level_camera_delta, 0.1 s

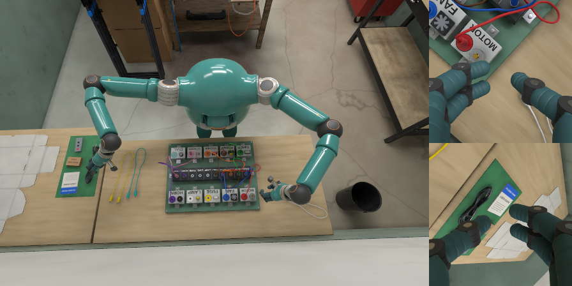R -561 934 254, -60 76 -25, -44 -57 -69, 18, tips 0 -18 146, 12 17 147, -12 17 147. L 242 968 155, -26 94 22, 75 6 66, 21, tips 0 19 145, 12 -19 147, -12 -18 146. Base. Camera 1951, -1 93 38, 100 1 0

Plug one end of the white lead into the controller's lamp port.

R500501500500500500501t500500500i500500500m500500500 L557526508508506534499t500499500i500500500m500500500 B500500500
